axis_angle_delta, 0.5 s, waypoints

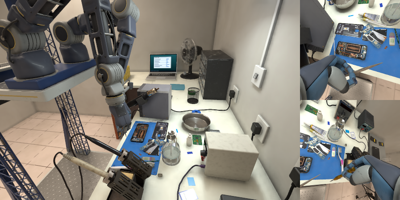R 594 -213 171, -35 24 -91, 67 -61 -42, 0, tips 20 36 102, 20 49 106, 4 40 103, -9 32 50. L 526 -78 87, -20 -59 -78, -45 -65 61, 0, tips 15 -31 90, 17 -42 92, 5 -37 57, -8 -35 51. Camera 813 -630 516, -21 87 -45, 98 20 -6

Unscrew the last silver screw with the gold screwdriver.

right position: 3.1 3.1 0.9; rotation: -0.38 -0.78 0.50 25.0; thumb: -0.4 0.4 -0.2; index: -0.2 -0.7 -0.3; middle: 0.0 0.1 0.0; ring: 0.0 0.0 0.0
left position: -3.2 -2.1 -1.8; rotation: -0.62 0.32 0.71 28.9; thumb: 0.1 -0.3 -0.2; index: 0.0 0.4 -0.2; middle: 0.0 0.0 0.1; ring: 0.0 0.0 0.0
